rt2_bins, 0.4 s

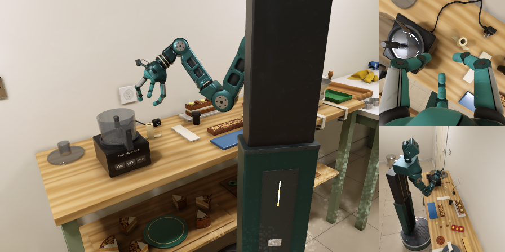R 214 431 229, 11 36 -93, 50 -83 -27, 52, tips 0 -34 152, 30 17 152, -30 17 152. Base. Camera -960 299 619, 91 -2 -41, -5 -100 -5

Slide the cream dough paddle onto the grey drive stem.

0 181 138 87 84 139 123 165 128 128 128 128 128 128 128 128 128 128 128 128
